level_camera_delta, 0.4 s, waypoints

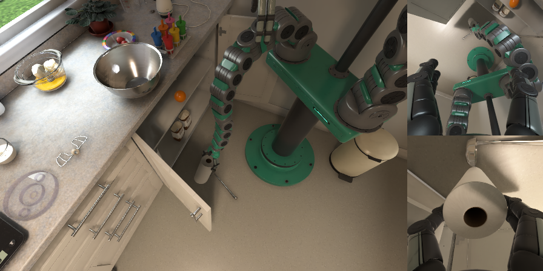R -15 1300 535, -33 91 -27, 63 0 -78, 88, tips 0 -54 146, 12 51 147, -12 51 147. L 141 348 565, 0 100 0, -3 0 100, 126, tips 0 75 145, 12 -74 147, -12 -74 147. Camera 1395, -3 87 50, 100 4 0

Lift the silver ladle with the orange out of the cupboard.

R523501517500500500485t500516500i500487501m500489500 L500500500
